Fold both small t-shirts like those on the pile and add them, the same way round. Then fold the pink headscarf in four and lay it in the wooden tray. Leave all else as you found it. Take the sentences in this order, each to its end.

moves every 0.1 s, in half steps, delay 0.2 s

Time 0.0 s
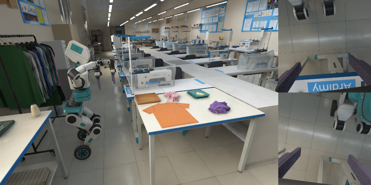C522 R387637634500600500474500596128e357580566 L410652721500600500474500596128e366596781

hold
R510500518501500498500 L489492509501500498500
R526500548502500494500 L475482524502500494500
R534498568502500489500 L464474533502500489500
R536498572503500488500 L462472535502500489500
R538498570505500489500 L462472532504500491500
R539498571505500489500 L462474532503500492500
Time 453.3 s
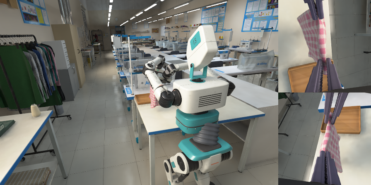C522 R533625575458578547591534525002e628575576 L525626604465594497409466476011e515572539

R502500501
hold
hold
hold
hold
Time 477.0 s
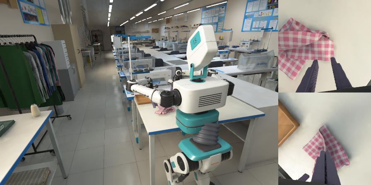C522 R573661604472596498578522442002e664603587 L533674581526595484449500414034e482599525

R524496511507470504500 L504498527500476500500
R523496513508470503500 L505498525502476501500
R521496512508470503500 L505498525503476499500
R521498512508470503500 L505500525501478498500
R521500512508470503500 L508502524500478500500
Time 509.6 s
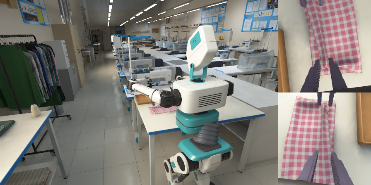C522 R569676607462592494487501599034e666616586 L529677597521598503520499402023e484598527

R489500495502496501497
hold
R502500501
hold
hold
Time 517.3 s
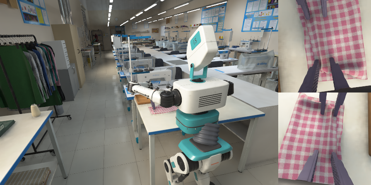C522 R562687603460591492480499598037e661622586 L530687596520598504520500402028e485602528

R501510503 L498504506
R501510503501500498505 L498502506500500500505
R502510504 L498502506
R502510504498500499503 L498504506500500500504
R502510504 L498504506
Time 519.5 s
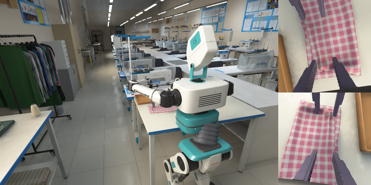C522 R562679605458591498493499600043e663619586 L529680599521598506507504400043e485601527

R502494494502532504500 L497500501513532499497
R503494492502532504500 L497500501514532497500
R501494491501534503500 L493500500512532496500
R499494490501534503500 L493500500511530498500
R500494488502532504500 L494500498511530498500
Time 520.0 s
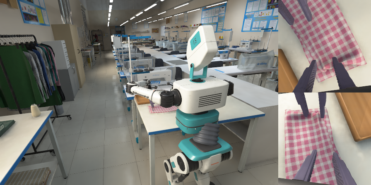C522 R562677604457589514525497597043e666618586 L529680599526596510477517404040e481603524

R503496485502532504500 L492500497511532498500
R502496482502534504500 L491498499512532496496
R503498481502534504500 L491500499512532496500e492504490
R504498479501534503500 L489500498511532498500
R504498479501532503500 L488500497511532498500
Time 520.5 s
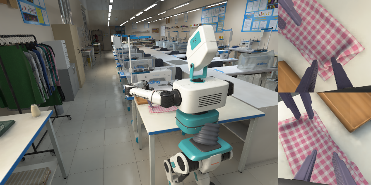C522 R563676600460587529554497584043e664618586 L527680599532594512450528418036e479606521

R505498477503532502500e472498503 L488500497512532496500
R505498474503534502500e463500502 L487500498514532497500
R505496474502534504500 L485500497513530499497
R505498470501532503500 L485498497511530498500
R506498468501532503500 L485500497511532498495
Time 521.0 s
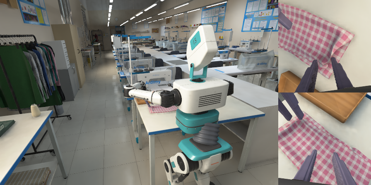C522 R564675594469585542578497563043e657619586 L523680598539591512429538441036e477608518

R505500467502534504500 L483500496512532496500
R506500466502534504500e448498495 L484500495512532496496
R507500464502532501500e447484496 L482500495513532499500
R508498467502530501500e448480495 L483500496513530499500
R504500479502520501500e466484497 L489500498506518499500
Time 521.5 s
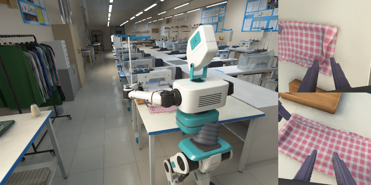C522 R566675585481584552594500535043e645622585 L519679597545589510416546470031e476611517

Re488494500
L502500501500500500500
hold
L500500500500500500497
L508506498501500503500
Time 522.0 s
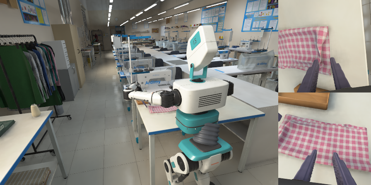C522 R567674581488583555598500521043e638619584 L517679597547588508413548485031e476612517

L517510497499500504495
L518512498499500504500
L517512499499500504500
L516514501499500504500
L515512503
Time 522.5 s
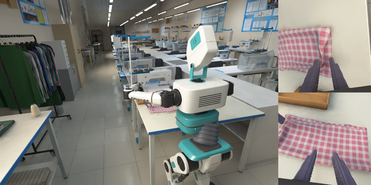C522 R567674581488583555598500521043e638619584 L520681596544589508412545485026e476612517

L515512503
L515510503
L519504503
L524500504
L523500505
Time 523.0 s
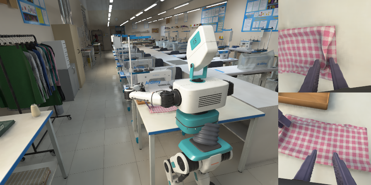C522 R567674581488583555598500521043e638619584 L524684597543590508411544484026e478613519

L517500504500500500493
L506502502
L498502499500500500486
L494502498
L493504500500500500482
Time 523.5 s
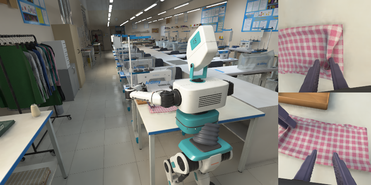C522 R567674581488583555598500521043e638619584 L528685598543590508411543485026e479614521

L493504500
L492504497500500500495
hold
L495506497
Le501494503
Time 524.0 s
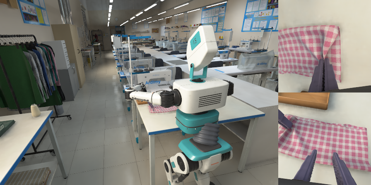C522 R567674581488583555598500521043e638619584 L526685597543590508411544485002e479614520

hold
hold
hold
hold
R523496505e521472509 L501490498499502509500
R546490511e541446515 L505476496496504517500
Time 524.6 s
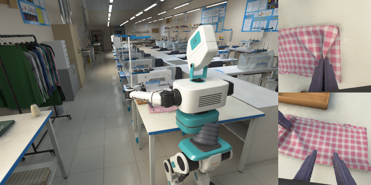C522 R567674581488583555598500521043e638619584 L526685597543590508411544485002e478613520

R553488511e549450513 L509474494497504519500
R549490509e549470509 L511478495497504519500
R543492507e544484505 L512482493497508519500
R541492508 L514486493498512521500
R538492508 L515490491497512522500
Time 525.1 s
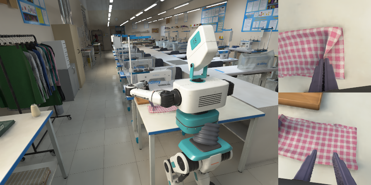C522 R577672583488583555598500521043e648609587 L528680596531595505406531486002e480607523

R535490509 L517492489499512523500
R531492508 L520494487499514523500
R529494507 L520496487499514523500
R527498506 L518498488499514523500
R526498505 L518500488500512522500
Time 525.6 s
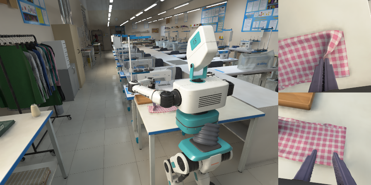C522 R587670585488583555598500521043e659607587 L532678593510599501401510497002e486601529

R524500504 L518504488500512522500
R523500505 L518506488502514523500
R521500504 L518510488503514524500
R519500503 L519514486503514524500
R517500504 L519518486503514521500
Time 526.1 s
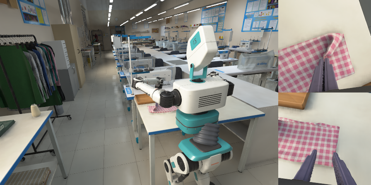C522 R594669586488583555598500521043e667607587 L537678590489599502401489510002e494597535

R515500503 L516518487503512521500
R509500501 L510512492
L502504497501502503500
hold
hold
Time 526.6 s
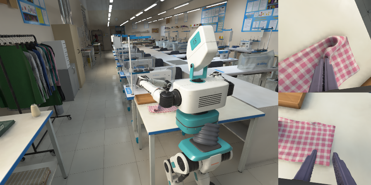C522 R598669587488583555598500521043e672607586 L541682587471596506407470520002e502596541

hold
hold
L509504494502510508500
L518510488503520514510
L519508486503520514505
L515502488502514511509
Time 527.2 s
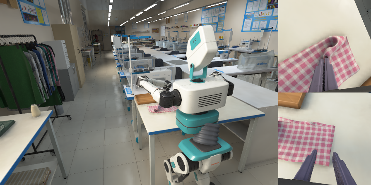C522 R598669587488583555598500521043e672607586 L542683586469595508408468523002e503596541

L513500492
L512498493500502500507
L512498493
L515498491498500499513
L526494486498500496500
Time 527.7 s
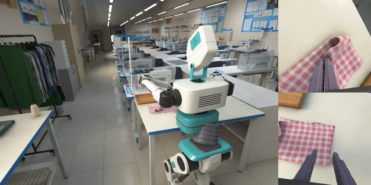C522 R599669587488583555598500521043e672607586 L546683583463592513414461532010e508596543

L531490482497498493500
L523486487498492492500
L513486492498486489500
L505484496499480487500
L502482497498476484504e481492490
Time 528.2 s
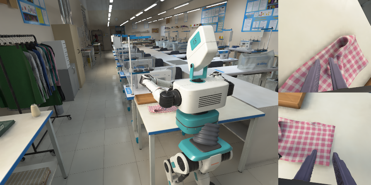C522 R598669587488583555598500521043e672607586 L552681580467594511411465530023e509595544

L500480500498474484500
L496478502497474486500
L492476502497474486500
L488474504499474487500
L484472506500474486500
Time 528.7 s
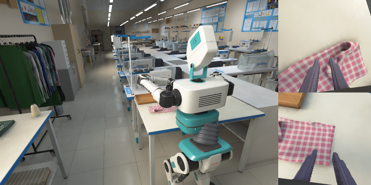C522 R598669587488583555598500521043e672607586 L553676579478598503403478510027e504594541

L480474508497476486500
L487484506498484492500
hold
L500500500
hold
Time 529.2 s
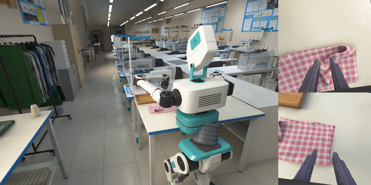C522 R598669587488583555598500521043e672607586 L549669581490599499401490488027e496593536

L499500502500498500500
L498500506500484500500
L497502508500470500497
L498502511500464500500
L497502512500464500500
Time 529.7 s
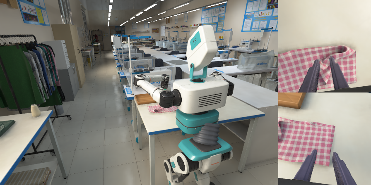C522 R598669587488583555598500521043e672607586 L549669582490599498403490480027e497593537

L497502512500464500500
L497502512500464500500
L498502511500464500496
L498504511500464500494
L498504511500464500500
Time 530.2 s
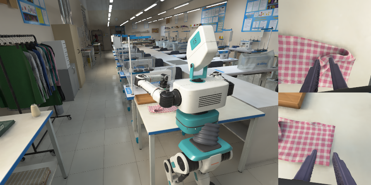C522 R598669587488583555598500521043e672607586 L548670585492599494415490448020e498594538

L498504511502464501500
L498504511502464501500
L498504511500462500496e507498504
L498504511500464500500e507498504
L498502511501464498500e502498501
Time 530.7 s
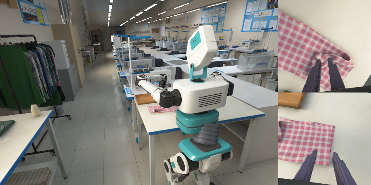C522 R598669587488583555598500521043e672607586 L547671588494599492439490421014e500595539

L498504511501464498500
L498504511500464500497
L499506509500464500500
L499506509500464500500
L499504509500464500500
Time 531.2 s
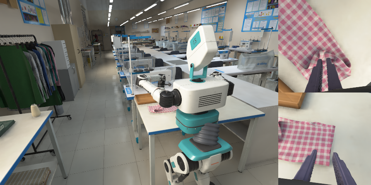C522 R598669587488583555598500521043e672607586 L547672591497599490470490405011e501595540

L499504509500464500500
L499506509502464501500
L499506509502464501497
L499506509500464500500
L499508509500462500496
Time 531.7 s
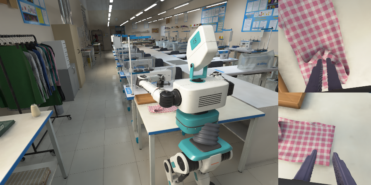C522 R598669587488583555598500521043e672607586 L546673593500599490501490401011e501596540

L499508509500462500500
L497508508500464500500
L497510508500464500500
L497510508501464498495
L497508508501464498500
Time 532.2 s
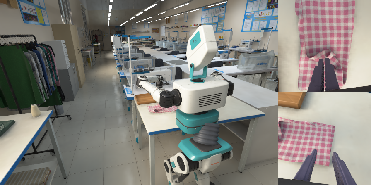C522 R598669587488583555598500521043e672607586 L546675595504599490536490407005e502597540

L498508506500464500500
L499510509500464500500
L500510507502466501500
L499506504502480501500
L499500502500494500500
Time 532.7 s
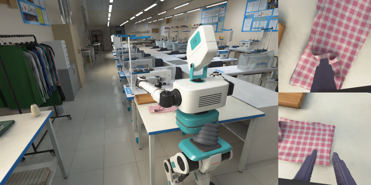C522 R598669587488583555598500521043e672607586 L545678597507599493568490428000e501598540

hold
hold
L503510499
L504520501
L503524502
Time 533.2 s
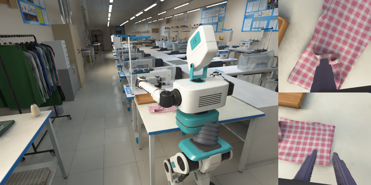C522 R598669587488583555598500521043e672607586 L545679598507599493573490432000e500598540

L503522502
L502514501
hold
hold
L500502500
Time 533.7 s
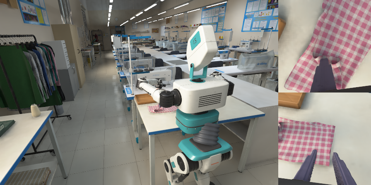C522 R598669587488583555598500521043e672607586 L546684598507599493573490432000e501601541

L500510500
L500518500
L500516500
L500508500
L500506500
L500506500500500500510
